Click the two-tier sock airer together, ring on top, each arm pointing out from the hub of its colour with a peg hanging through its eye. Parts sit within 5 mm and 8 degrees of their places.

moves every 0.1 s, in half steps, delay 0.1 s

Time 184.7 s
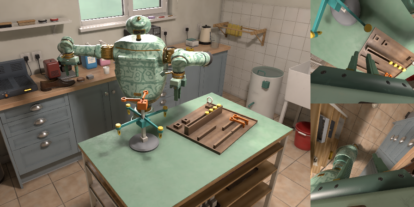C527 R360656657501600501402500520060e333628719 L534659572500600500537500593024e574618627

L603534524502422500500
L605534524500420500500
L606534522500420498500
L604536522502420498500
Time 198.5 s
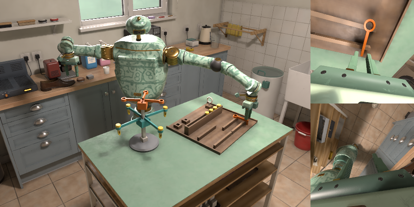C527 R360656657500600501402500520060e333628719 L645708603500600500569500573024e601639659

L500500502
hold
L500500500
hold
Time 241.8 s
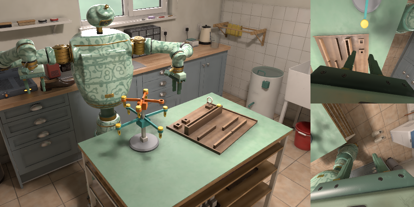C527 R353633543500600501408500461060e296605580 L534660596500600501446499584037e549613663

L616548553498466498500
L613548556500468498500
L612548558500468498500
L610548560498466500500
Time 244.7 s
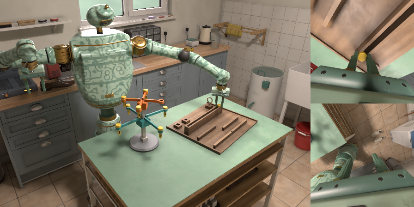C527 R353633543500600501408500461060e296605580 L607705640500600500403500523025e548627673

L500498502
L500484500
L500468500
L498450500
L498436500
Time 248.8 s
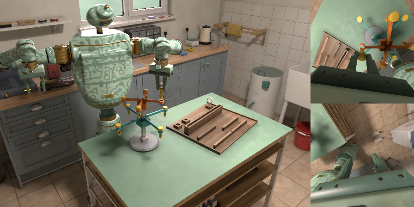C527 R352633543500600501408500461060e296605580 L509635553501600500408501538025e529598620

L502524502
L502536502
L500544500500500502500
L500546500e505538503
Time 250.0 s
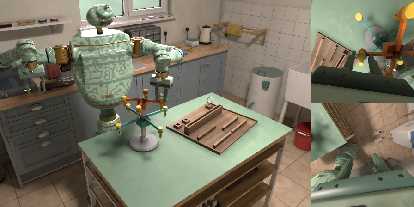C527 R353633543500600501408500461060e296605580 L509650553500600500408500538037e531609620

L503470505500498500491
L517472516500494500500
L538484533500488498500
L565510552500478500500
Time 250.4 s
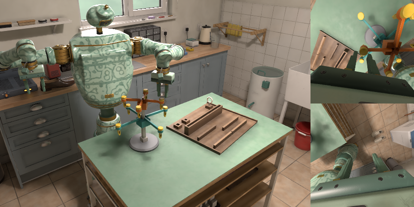C527 R352633543500600501408500461060e296605580 L511645556500600500406500535028e532605622

L584534567500470500500
L590548576500468500500
L592552577500468500500
L594552577502468500500
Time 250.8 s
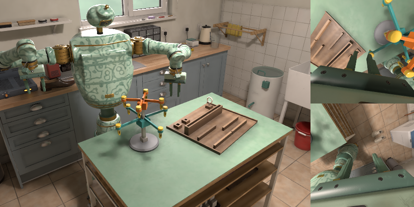C527 R353633543500600501408500461060e296605580 L530653571500600499401500514028e542608638

L592552577502468500500
L592554577500466500500
L594552579500466500500
L594552579500468500500
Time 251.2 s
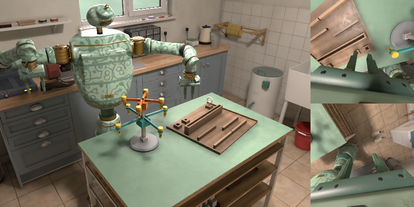C527 R353633543500600501408500461060e296605580 L550665588500600500401500488028e548614657

L592552577500468498500
L594552577500466498500
L592552577500468500500
L592552577500468500500
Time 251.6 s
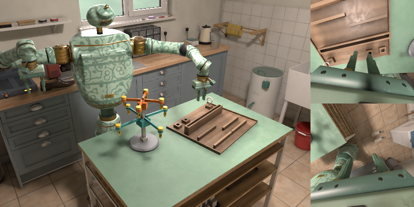C527 R353633543500600501408500461060e296605580 L571677605500600500407500463028e549616672

L592552577500468498500
L585548571500470498500
L577542563500472498500
L554530544500480498500
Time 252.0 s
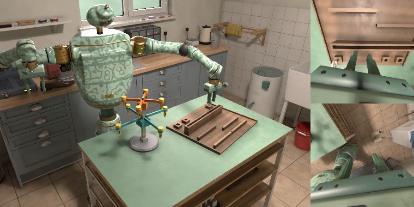C527 R353633543500600501408500461060e296605580 L591688621500600501418500442028e549618677

L531518527500488498500
L514508511
hold
L498498498498500500500
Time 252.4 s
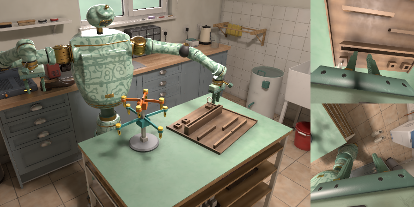C527 R353633543500600501408500461060e296605580 L597691627501600501423501436028e549619677

hold
L500500500500500500500
hold
hold
L498498500 B499500502
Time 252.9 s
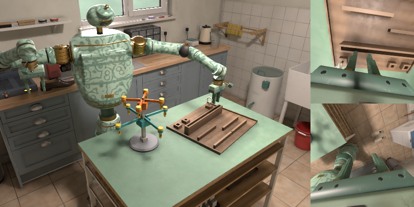C527 R353633543500600501408500461060e296605580 L597691627501600500423501436028e549619677

B491501511
B478501526
B470502536
B471502536
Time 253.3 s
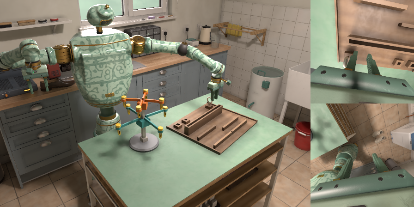C527 R357633545500600502410500456060e298605580 L597692642501600501427501432028e546619687

B481501523
hold
hold
hold
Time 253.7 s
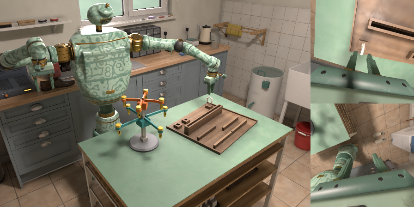C527 R361633550500600501413500451060e301605580 L595691661501600500431500428028e541619705

hold
hold
hold
hold
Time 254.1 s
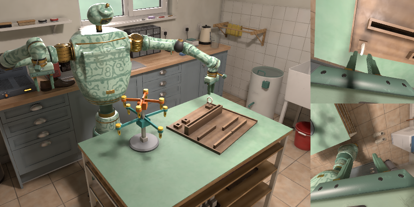C527 R361633550500600501413500451060e301605580 L595691660501600500431501428028e541619705

hold
hold
hold
L500504502
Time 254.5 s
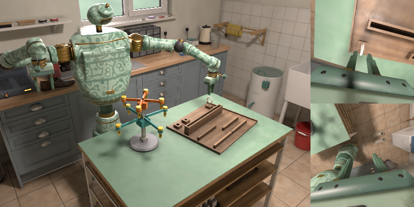C527 R361633550500600501413500451060e301605580 L595691660501600500431501428028e541619705

L500510502
L500512502
L500512502
L500510502
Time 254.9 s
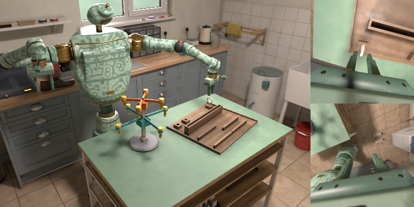C527 R361633550500600501413500451060e301605580 L595694660501600500431501428028e541620704

L500506500
L500502500
hold
L500500502
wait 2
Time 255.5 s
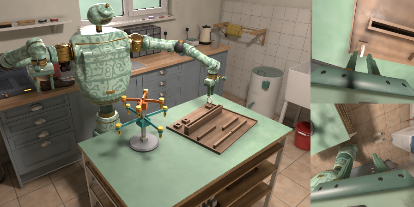C527 R361633550500600501413500451060e301605580 L595695660501600500431501428028e541620704

L500512500
L500526500
L498544500
L500556500
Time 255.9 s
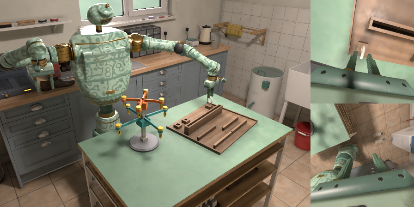C527 R361633550500600501413500451060e301605580 L595699660500600500431501428028e541622703

L500552500
L500538500
L500522500
L498508500500500500472
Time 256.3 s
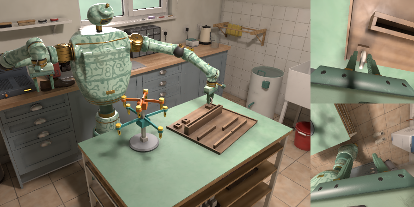C527 R361633550500600501413500451060e301605580 L595709660500600501431501428028e541627699

hold
L500498502
hold
L500496500
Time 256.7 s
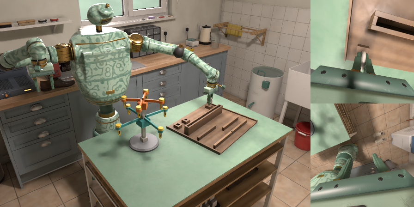C527 R361633550500600501413500451060e301605580 L595710660500600501431501428008e541627698

L500484500
L498466500
L493444494500502500500
L482430486500506500500
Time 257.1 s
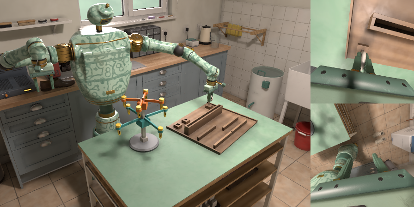C527 R361633550500600501413500451060e301605580 L595706660501600500431501428008e541625700

L457428460500512502500
L430434436500516502500
L414440421500520502500
L409446418500522502500
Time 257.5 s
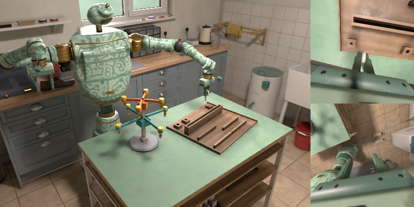C527 R361633550500600501413500451060e301605580 L583690649501600500424501435008e541619706

L406448415500522502500
L407448415502522502500
L406448415502524502500e507494448
L406448415500524502500e506490440
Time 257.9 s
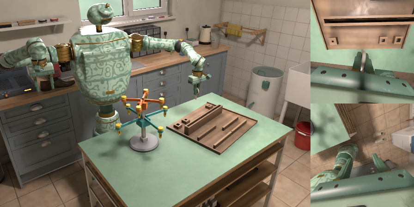C527 R361633550500600501413500451060e301605580 L563678631501600500414501449008e542618701

L406448415500522500500
L407448417500522500500
L407448417500522502500
L407448417500522502500
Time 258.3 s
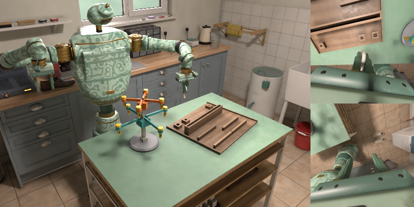C527 R361633550500600501413500451060e301605580 L543667612501600500407501464008e543616686

L409448418500522500500
L407448417500522500500
L407450417500522500500
L407448417500522500500
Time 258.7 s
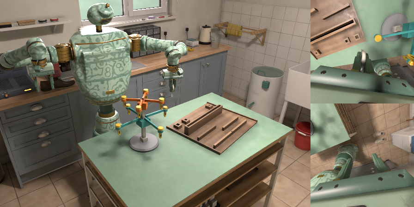C527 R361633550500600501413500451060e301605580 L522655593501600500402501481008e539611665

L409448419500522502500
L409448419498522502500
L409448418498522500500
L411450420498522500500
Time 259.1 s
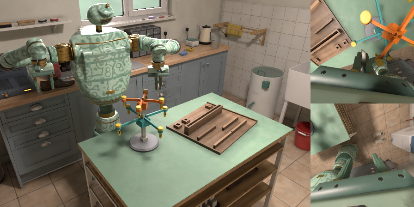C527 R361633550500600501413500451060e301605580 L502644575500600500400500498008e527603643

L417458427498520500500
L429470438498518500500
L454494458498512502500
L478516479498506502500e476522479
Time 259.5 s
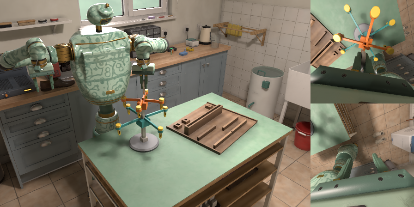C527 R361633549500600501413500451060e301605580 L485636559501600501401500512008e509597627

L495522493
L500516498
L500508500
L500506502
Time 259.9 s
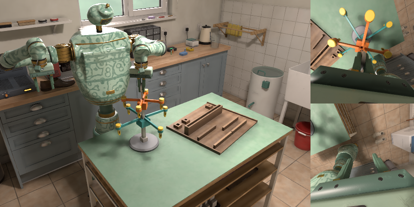C527 R361633550500600501413500451060e301605580 L483640557500600500401500514008e506600624

L502504502
hold
hold
hold
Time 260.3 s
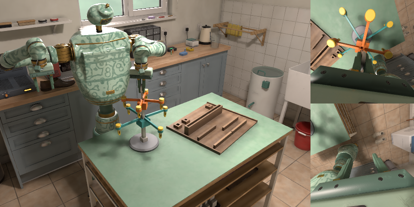C527 R361633550500600501413500451060e301605580 L483641557500600500401500514008e506601624

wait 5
L500504498500500498500
L501510494
L501510494
L500508498
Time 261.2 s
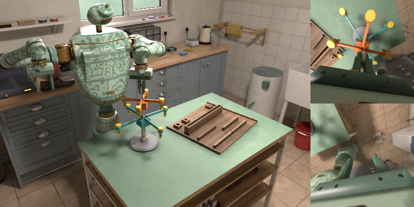C527 R361633550500600501413500451060e301605580 L484642557501600500401501514008e505601623

L500508502
L502510502
L502512500
L500512500
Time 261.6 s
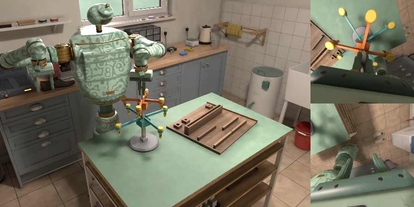C527 R361633550500600501413500451060e301605580 L484644556501600500401501514008e505603623

hold
L500500502
hold
hold
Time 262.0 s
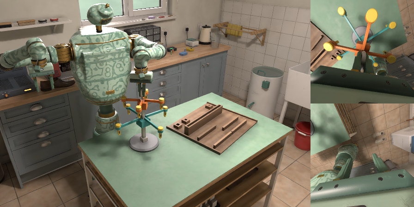C527 R361633550500600501413500451060e301605580 L484646556501600500401501514008e506604623

hold
L500510500
L500518502
L500522502
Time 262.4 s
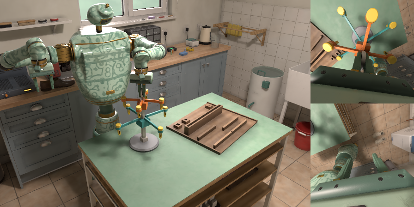C527 R361633550500600501413500451060e301605580 L484647556501600500401501514008e506604623

L502522500
L502528500
L502532500
L502534500
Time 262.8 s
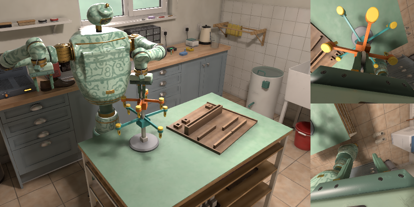C527 R361633550500600501413500451060e301605580 L484648557501600499401501514008e506606623

L502532500
L502522500
L502510500
L502500500
L500490500
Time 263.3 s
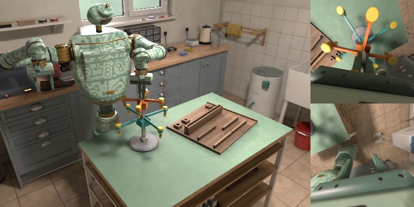C527 R361633550500600501413500451060e301605580 L484648556501600500401501514008e506606624

L500488502
hold
hold
L500488502500500500520
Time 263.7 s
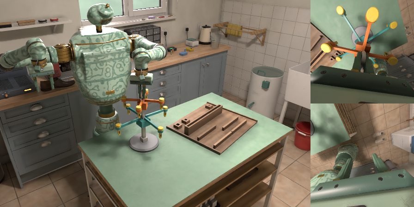C527 R361633549500600501413500451060e301605580 L484648556501600500401501514008e506605624

hold
hold
hold
L500494500
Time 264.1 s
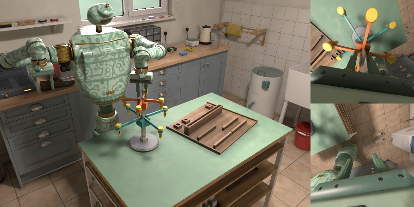C527 R361633550500600501413500451060e301605580 L484646556501600500401501514028e506604623

L500476502
L500456502
L500440502
L501434513
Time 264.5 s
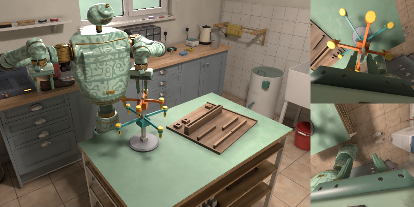C527 R361633550500600501413500451060e301605580 L484639556501600500401501514028e505601623

L505440534
L512452558
L516470581
L519486596
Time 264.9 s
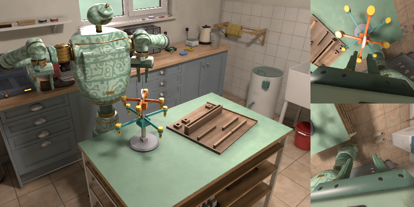C527 R361633549500600501413500451060e301605580 L485628565501600500401501514028e510592628

L520492600502500500500
L518494598
L516494597e551496568
L515496585
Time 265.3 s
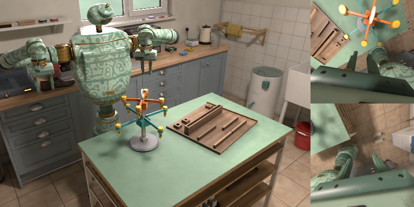C527 R361633550500600501413500451060e301605580 L489626587501600499401501514028e525589644

L512498560
L505498534
L501500515
hold
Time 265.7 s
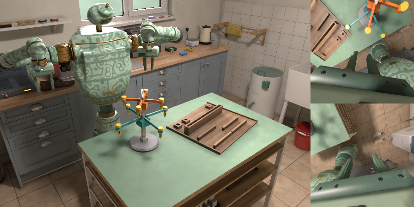C527 R361633550500600501413500451060e301605580 L491625598501600499401501514028e531589654

hold
hold
hold
hold
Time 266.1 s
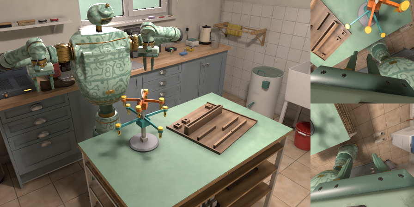C527 R361633550500600501413500451060e301605580 L491625598501600500401501514028e531588655

hold
hold
hold
hold
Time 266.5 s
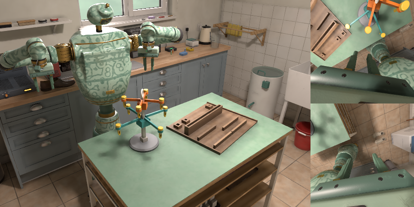C527 R361633550500600501413500451060e301605580 L491625598501600500401501514028e531588654

done
